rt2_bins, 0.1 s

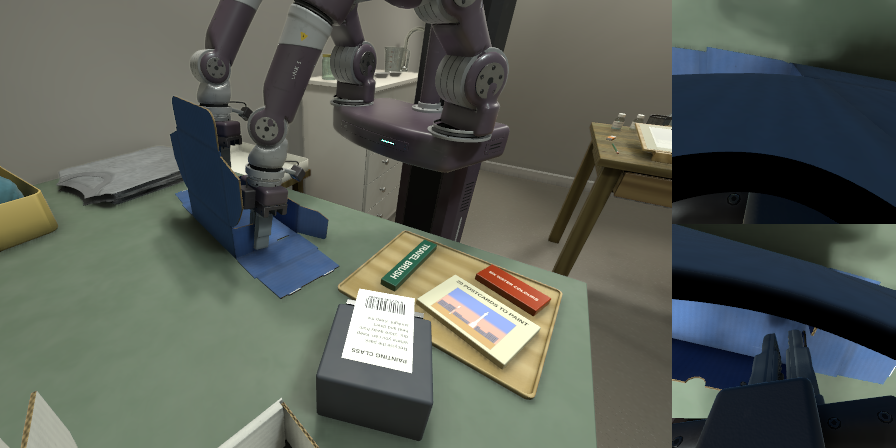R 490 -113 94, 9 7 -99, 53 -85 -1, 10. L 486 82 22, 20 2 -98, 11 -99 0, 6. Base. Camera 664 596 379, -50 -70 -52, -82 57 2

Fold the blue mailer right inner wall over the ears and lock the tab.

0 131 121 128 132 128 115 227 128 128 128 128 128 128 255 128 128 128
